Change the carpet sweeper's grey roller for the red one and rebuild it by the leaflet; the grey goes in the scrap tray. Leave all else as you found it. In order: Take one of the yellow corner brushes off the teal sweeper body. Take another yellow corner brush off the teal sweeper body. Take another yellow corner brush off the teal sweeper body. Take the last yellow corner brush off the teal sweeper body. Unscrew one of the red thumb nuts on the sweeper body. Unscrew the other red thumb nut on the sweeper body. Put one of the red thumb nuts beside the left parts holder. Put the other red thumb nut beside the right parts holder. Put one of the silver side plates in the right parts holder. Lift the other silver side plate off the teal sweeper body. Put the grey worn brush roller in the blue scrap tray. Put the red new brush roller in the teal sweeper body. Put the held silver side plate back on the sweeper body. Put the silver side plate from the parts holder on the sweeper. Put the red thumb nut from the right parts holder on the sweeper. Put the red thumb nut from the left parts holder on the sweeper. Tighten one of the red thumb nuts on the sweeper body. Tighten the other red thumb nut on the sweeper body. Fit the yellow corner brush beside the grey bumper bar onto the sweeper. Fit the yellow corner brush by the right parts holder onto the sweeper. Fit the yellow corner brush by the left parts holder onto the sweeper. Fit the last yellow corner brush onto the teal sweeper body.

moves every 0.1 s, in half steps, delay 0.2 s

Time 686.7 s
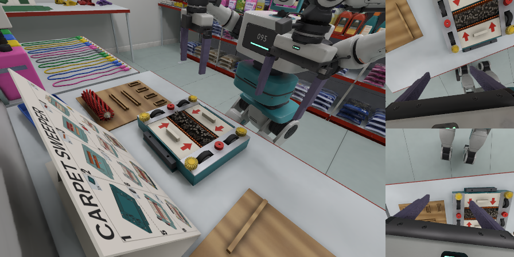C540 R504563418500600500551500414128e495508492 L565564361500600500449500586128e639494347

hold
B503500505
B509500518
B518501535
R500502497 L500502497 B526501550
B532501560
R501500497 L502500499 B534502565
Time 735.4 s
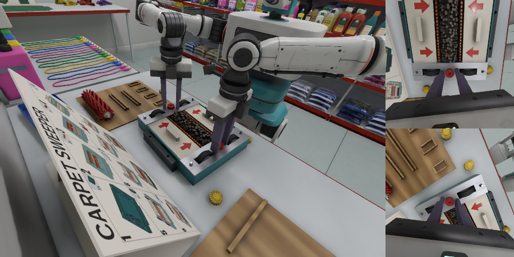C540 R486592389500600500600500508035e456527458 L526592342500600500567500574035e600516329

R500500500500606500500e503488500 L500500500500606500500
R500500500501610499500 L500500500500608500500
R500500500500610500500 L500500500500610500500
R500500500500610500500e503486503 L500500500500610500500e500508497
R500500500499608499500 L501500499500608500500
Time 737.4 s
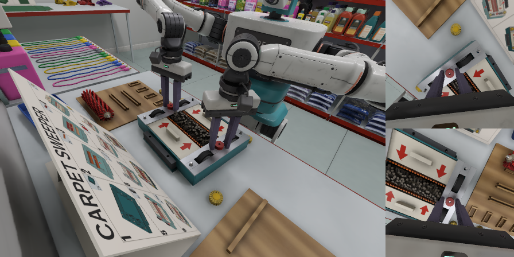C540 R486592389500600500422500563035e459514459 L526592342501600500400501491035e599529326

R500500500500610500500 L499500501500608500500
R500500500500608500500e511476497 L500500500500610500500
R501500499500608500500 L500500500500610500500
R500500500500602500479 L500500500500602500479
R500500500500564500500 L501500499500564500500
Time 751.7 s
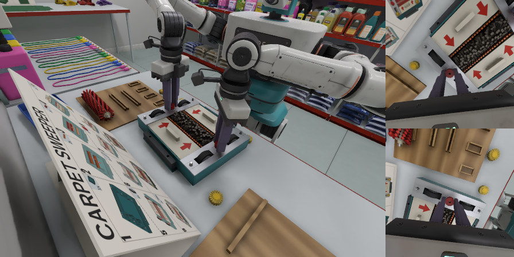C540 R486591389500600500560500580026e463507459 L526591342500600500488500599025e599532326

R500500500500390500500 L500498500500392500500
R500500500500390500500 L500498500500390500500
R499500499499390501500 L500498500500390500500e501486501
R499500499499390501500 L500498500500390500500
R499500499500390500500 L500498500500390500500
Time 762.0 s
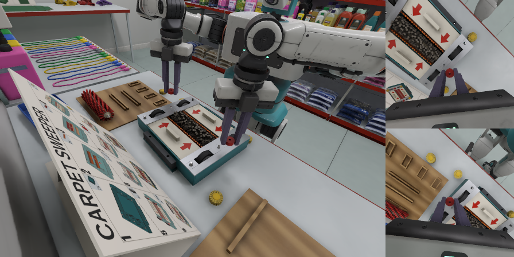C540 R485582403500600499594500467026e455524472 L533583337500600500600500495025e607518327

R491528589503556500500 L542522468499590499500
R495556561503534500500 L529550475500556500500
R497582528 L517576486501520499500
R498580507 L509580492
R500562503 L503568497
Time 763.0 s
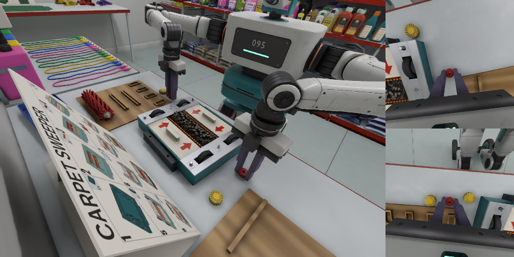C540 R483604428500600500565500424026e456535498 L545604328500600500565500424025e619532322

hold
hold
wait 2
R500480500 L500480500
R500458500 L500458500
R501434499 L500440500e500466506
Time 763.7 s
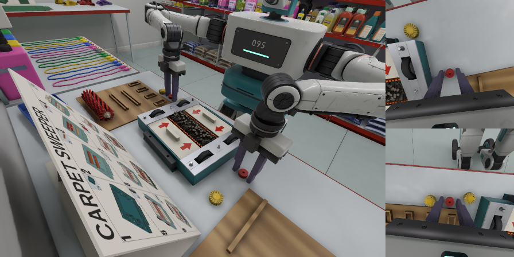C540 R483604428500600500565500424040e456535498 L545604328500600500565500424040e619532322

R503418494500500500534 L499432501500500500534
R510422473 L496430513
R519440448 L487436527
R527466427 L477458545
R530490416e497468402 L472480560
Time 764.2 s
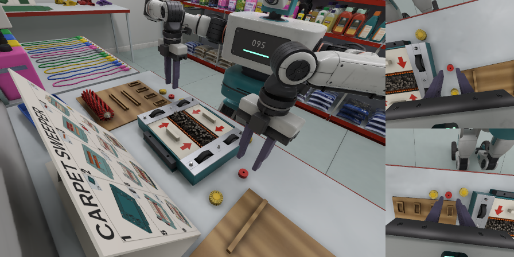C540 R484587426500600500565500424040e456529495 L544589329500600500565500424040e619524324

R533500410e503474402 L469494566
R533500413e509480408 L469498563
R527502427 L475500552
R518502447 L481500538
R509500472 L490500521
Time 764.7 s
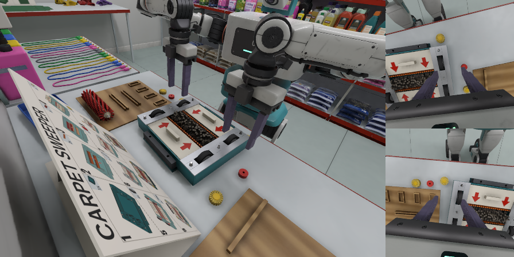C540 R492582403500600501565501424074e456521468 L537582344500600499565499424074e609519326

R503500492
hold
hold
hold
R500518500 L501520499
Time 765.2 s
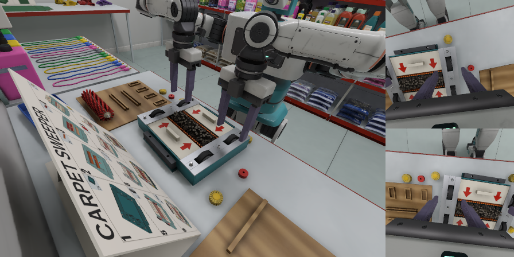C540 R495582396500600500565500424074e457520461 L534582349500600500565500424074e606519327

R499538501 L501538499
R499544501 L500544500
R499538501 L500540500
R500530500 L501530501
R500520500 L500520500
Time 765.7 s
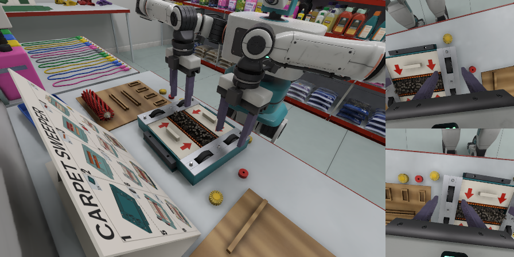C540 R494589396500600500565500424074e456523461 L534589349500600500565500424074e606522326

R500510500 L500510500
hold
hold
R500500500499500499460 L500500500500500500460
R500500500499500499460 L500500500500500500460
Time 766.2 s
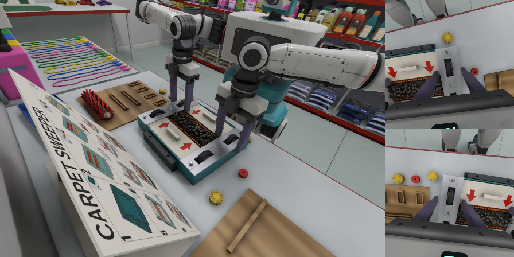C540 R494594396500600500565500424074e456526460 L534594349500600500565500424074e606524326

R500500500500500500460 L500500500500500500460
R500500500501500501460 L500500500500500500460
R500500500500500500490 L500500500500500500490
R500500500500500500490 L500500500500500500490
R500500500500500500490 L500500500500500500490
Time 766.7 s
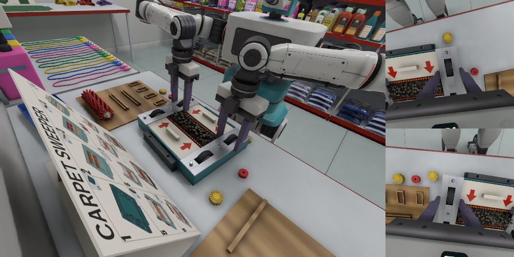C540 R494594396500600500565500424061e456526461 L535594349500600500565500424061e606524326

hold
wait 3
R500486500 L500486500
R500470500 L500470500
R500462500e504476504 L500462500
R499462501500504500500 L500462500
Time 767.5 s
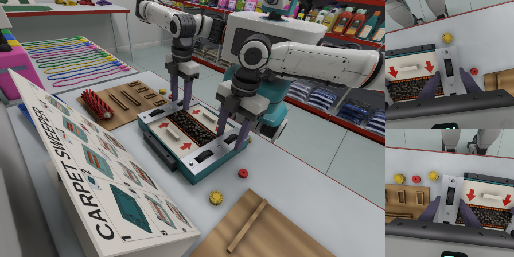C540 R494592396500600500565500424061e456525461 L535592349500600500565500424061e606524326

R490456507500526500500 L501468499
R478454518500550500500 L503476494
R461468532500562500500 L512484486
R450488543500566500500 L522490476
R444498549501566501500 L526496469
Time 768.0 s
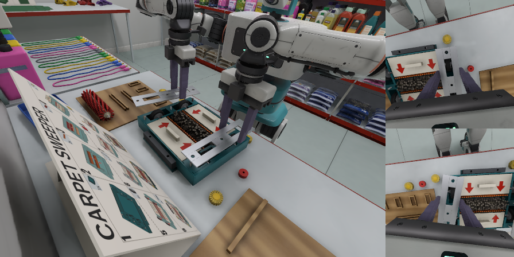C540 R491581399500600500544499410061e456520464 L535584348500600500565500424061e607520326

R444498549501566501500e498504566 L527500468
R444500549500566500500e500508566 L529502467
R444500549500566500500e502514562 L530500465
R443500547501566501500e503514558 L530500465
R444500546501566501500e506514555 L529500467
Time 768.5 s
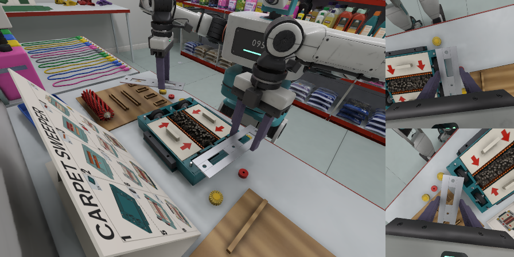C540 R476580412501600499481500402061e455522483 L543583340500600500565500424061e615521325

R447510546501564501500e508516551 L529500467
R451526542501558501500 L527500465
R466554528501534501500 L527500465
R481578515500512500500 L527500468
R493578507 L523500472e524498502
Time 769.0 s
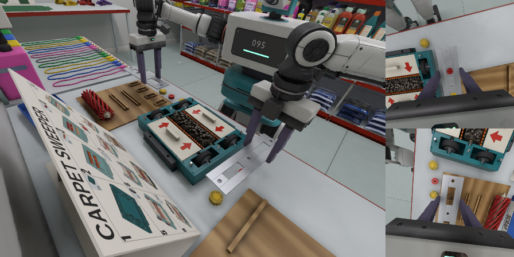C540 R461584424500600500430500429061e457527498 L551583330500600500565500424061e624523324

R499562501 L520500478
R500542500 L516500482
R500524500 L512500486
hold
R500502500500500500513 L501498499
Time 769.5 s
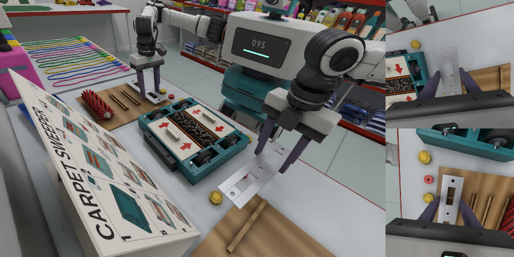C540 R460601425501600500428500430061e457533501 L556584324500600500565500424061e631524324

hold
hold
hold
hold
hold
R500480500
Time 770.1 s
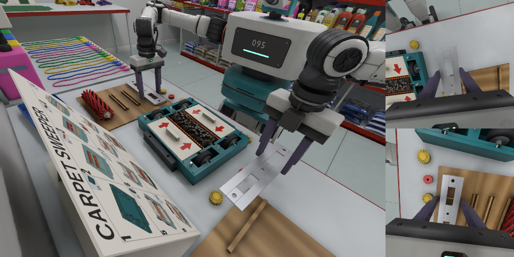C540 R460602425500600500428500430074e457533501 L557583323500600500565500424061e631524324

R501458499
R503430497
R507414490500502500484
R527428465e495460457
R548454440501502501500e491456431
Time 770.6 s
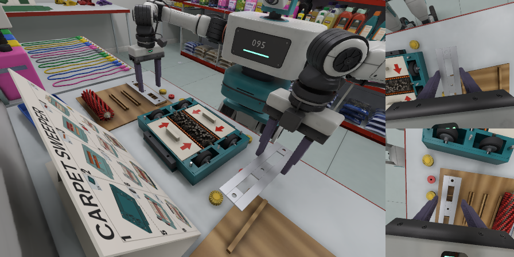C540 R460591425500600499428500430074e457531500 L557583323500600500565500424061e631524324

R559478423e491462414
R562494418500502500500e496468409
R565500418499502499500e503470408
R565500418499502499500
R565500418499504499500
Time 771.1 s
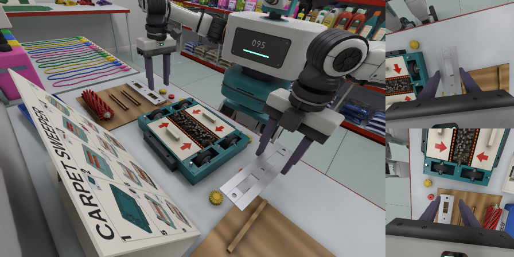C540 R474582407500600501427500432058e455521481 L557583323500600500565500424061e631524324

R564502416
R564500416497502500500
R565500418497502500500
R565500418e542484412
R562500420499502499500
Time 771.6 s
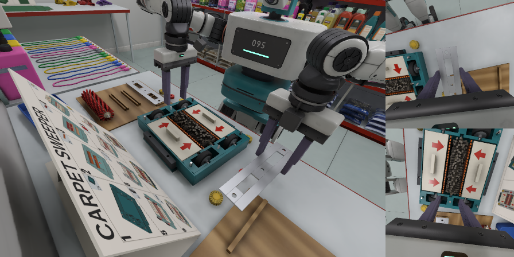C540 R492582384500600500425500434058e460516454 L557583323500600500565500424061e631524324

R551498432
R538500450499502501500
R520500475
hold
R499500499499500499500
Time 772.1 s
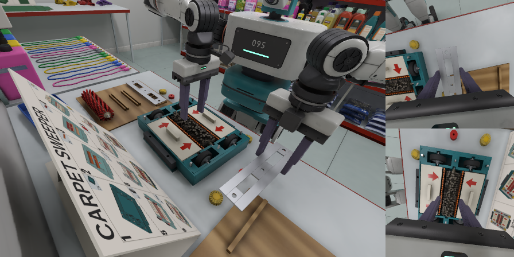C540 R506582366500600501424500435058e472514433 L557584323500600500565500424061e631524324

hold
R500500500
hold
hold
R499522501
R499544501
